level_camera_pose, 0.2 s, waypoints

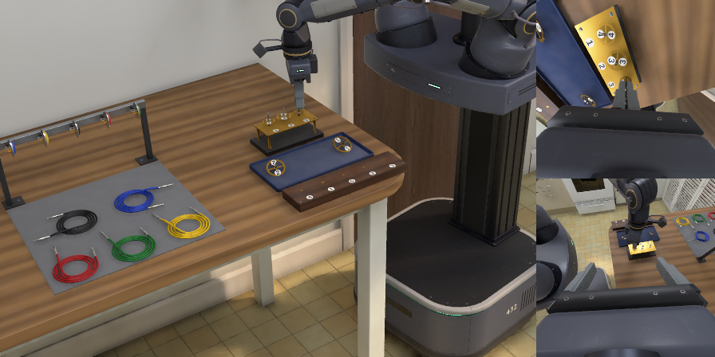R -14 637 1953, 29 58 -76, -92 -5 -38, 110. L 23 861 1728, 0 100 0, -8 0 100, 2. Camera 946, -3 53 85, 100 6 0
R497659738529558424408495462110 L506715682500600500492500600002

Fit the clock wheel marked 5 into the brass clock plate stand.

R497659738528558424408495462110 L506716682500600500492500600024
